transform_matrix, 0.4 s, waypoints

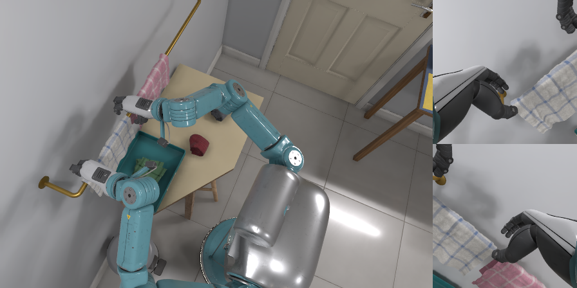R 599 -103 1312, 41 -1 -91, 91 0 41, 44, tips 15 17 124, 21 76 125, 4 77 125. L 600 105 1312, 40 0 -91, -91 0 -40, 44, tips 15 -17 124, 21 -76 125, 4 -76 125. Base. Camera 251 268 2213, 7 -40 -91, -92 -38 10
right matrix: 0.006 0.914 0.406 0.599 1.000 -0.003 -0.008 -0.103 -0.006 0.406 -0.914 1.312; gripper: 0.044; thumb: 0.015 0.017 0.124; index: 0.021 0.076 0.125; middle: 0.004 0.077 0.125
left matrix: -0.006 -0.915 0.404 0.600 -1.000 0.005 -0.004 0.105 0.002 -0.404 -0.915 1.312; gripper: 0.044; thumb: 0.015 -0.017 0.124; index: 0.021 -0.076 0.125; middle: 0.004 -0.076 0.125
base: 0.000 0.000 0.000

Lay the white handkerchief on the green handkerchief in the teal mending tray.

right matrix: 0.005 0.956 0.295 0.620 1.000 -0.004 -0.004 -0.100 -0.003 0.295 -0.956 1.270
left matrix: -0.006 -0.956 0.293 0.620 -1.000 0.006 -0.001 0.100 -0.001 -0.293 -0.956 1.270
